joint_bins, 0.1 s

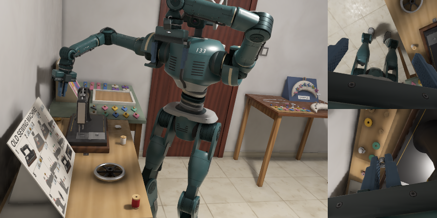R joints 56 100 -73 100 -92 67 -70, 335 -567 200, 11 -7 -99, -95 30 -12, 11. L joints 127 20 -97 88 -56 97 -111, 414 44 486, 0 0 -100, 0 -100 0, 110. Torso joints 445. Base. Camera 1323 478 641, -86 -40 -32, -46 88 13

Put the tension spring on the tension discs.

130 127 135 135 129 139 121 0 128 128 128 128 128 128 128 255 128 128 128 128
